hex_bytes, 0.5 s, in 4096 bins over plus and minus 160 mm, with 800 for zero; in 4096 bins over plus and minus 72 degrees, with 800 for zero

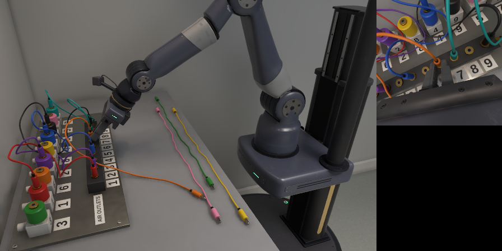R -270 439 750, -64 77 -10, -14 1 99, 11. Base. Camera 498, 0 48 88, 100 0 0

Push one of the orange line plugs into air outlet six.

8058017F58017FB800CFA800800800
